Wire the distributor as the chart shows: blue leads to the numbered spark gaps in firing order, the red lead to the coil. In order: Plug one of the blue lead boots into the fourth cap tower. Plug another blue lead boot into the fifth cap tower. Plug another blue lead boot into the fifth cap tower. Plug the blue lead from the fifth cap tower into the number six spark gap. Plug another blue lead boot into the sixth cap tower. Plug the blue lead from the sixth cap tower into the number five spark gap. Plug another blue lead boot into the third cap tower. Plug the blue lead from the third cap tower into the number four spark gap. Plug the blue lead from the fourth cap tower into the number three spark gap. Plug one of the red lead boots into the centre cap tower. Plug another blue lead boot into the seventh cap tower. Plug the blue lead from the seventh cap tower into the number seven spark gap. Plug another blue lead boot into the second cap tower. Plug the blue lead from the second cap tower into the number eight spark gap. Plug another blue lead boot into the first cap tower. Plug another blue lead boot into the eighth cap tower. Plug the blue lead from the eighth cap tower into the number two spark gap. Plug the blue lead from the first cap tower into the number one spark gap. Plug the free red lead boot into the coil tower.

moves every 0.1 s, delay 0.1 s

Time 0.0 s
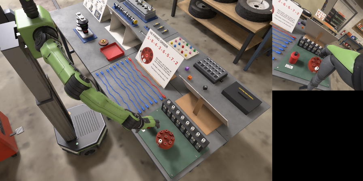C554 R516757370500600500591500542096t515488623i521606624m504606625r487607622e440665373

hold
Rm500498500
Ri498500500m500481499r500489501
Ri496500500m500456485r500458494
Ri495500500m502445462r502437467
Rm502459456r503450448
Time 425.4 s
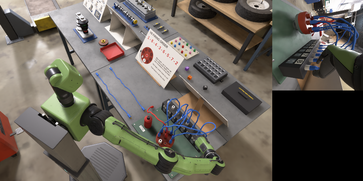C554 R601777356544567560426488567014t515526625i515567626m507544574r490540569e534719314

R482468472491496520500
R485475479490499519500r500500499
R488482486492500515500
R493490493495500509500
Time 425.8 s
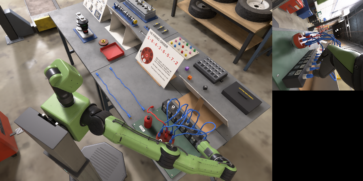C554 R594766345522581554427477565013t515527625i515567626m507544574r490540566e536713318

R497496498
hold
hold
hold
hold
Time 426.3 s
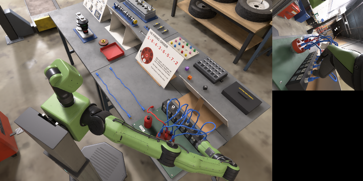C554 R592764344518584552429475565013t515527625i515567626m507544574r490540566e537713318

hold
B498500501
B491500501
B481500501
B470500502
B461500503
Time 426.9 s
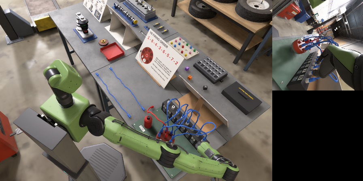C554 R591765342518584551429475565013t515527625i515567626m507544574r490540566e535713315

B452500504
R499499499 B445500505
B439499505
B434499505
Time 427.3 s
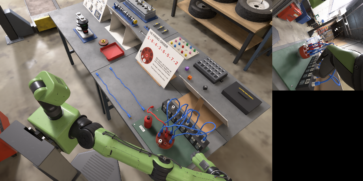C554 R581764326517584552428475565013t515527625i515567626m507544574r490540566e525713300

B431500503
B429500502
B428500504
B430500505
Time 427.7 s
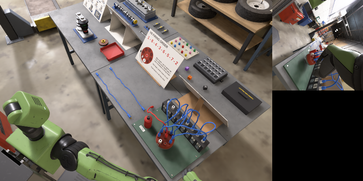C554 R566764304517584552427475564013t515527625i515567626m507544574r490540566e511713277

B433500504
B437500504
B442500504
B450500503
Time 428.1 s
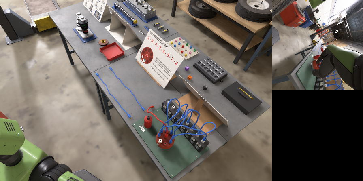C554 R551764279516584552426475563013t515527625i515567626m507544574r490540566e495713249

B459500503
B468500502
B477500501
B487500500
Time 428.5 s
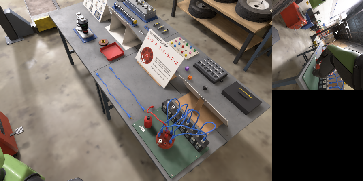C554 R543764267516584552426475562013t515527625i515567626m507544574r490540566e489713239

B496500502
B501500508
B501500517
B500500527
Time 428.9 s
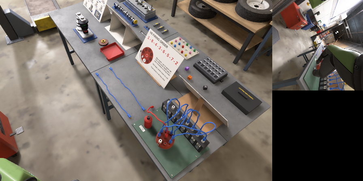C554 R542764268515584553425475561013t515527625i515567626m507544574r490540566e488713240

R499499501 B500500536
B500500545
B500500554
R500500502 B500500561
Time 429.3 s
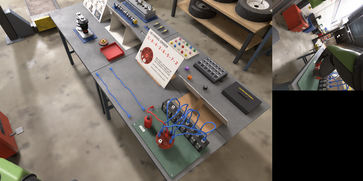C554 R542764284510584554420475554013t515527625i515567626m507544574r490540566e491713250

B500500568
R499500501 B500500573
B500500578
B500500581
